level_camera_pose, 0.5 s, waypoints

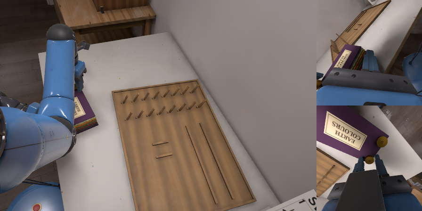R -236 678 549, -1 100 1, -95 -1 30, 35. L -253 721 381, 91 35 -22, -40 66 -63, 0. Base. Camera 758, 9 81 58, 99 -11 0
R441669387499600501405499530035 L437680345591535478460566437000 B500500500

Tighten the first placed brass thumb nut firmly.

R441670387499600501401499514035
